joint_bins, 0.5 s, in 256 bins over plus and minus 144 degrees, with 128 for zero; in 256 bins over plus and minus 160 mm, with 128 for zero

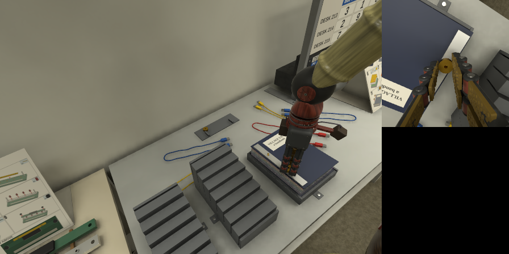R joints -13 -7 58 98 0 31 -14, 441 95 107, 0 0 -100, -44 90 0, 22. Torso joints 259. Base. Camera 271 499 630, 67 -36 -65, -58 -80 -15

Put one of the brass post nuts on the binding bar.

128 129 127 129 128 128 185 0 128 128 128 128
